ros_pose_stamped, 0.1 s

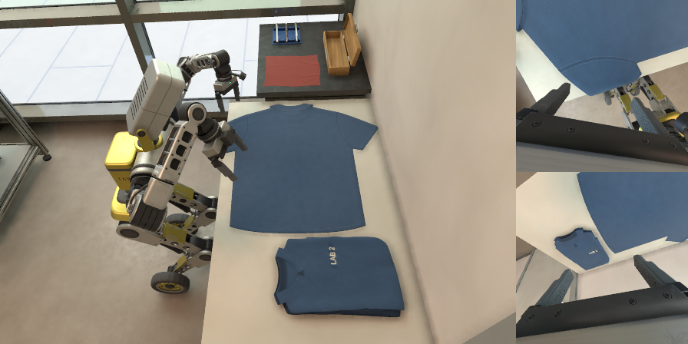R 399 -201 1154, 51 -11 -85, 20 98 0, 110. L 307 314 938, 9 -23 -97, -47 -87 16, 110. Base. Camera 529 -880 1959, -7 62 -78, 100 3 -6
right_pose: {position: {x: 0.3994, y: -0.2009, z: 1.1539}, orientation: {x: 0.095, y: 0.958, z: -0.028, w: 0.270}}
right_gripper: {position: 0.1100}
left_pose: {position: {x: 0.3070, y: 0.3137, z: 0.9383}, orientation: {x: 0.964, y: -0.234, z: 0.071, w: 0.101}}
left_gripper: {position: 0.1100}
base: {forward: 0.0000, left: 0.0000, turn_left: 0.000}

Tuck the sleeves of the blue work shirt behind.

right_pose: {position: {x: 0.3995, y: -0.2011, z: 1.1542}, orientation: {x: 0.095, y: 0.958, z: -0.028, w: 0.270}}
left_pose: {position: {x: 0.3056, y: 0.3032, z: 0.9314}, orientation: {x: 0.983, y: -0.160, z: 0.041, w: 0.081}}
base: {forward: -0.0002, left: 0.0000, turn_left: 0.000}
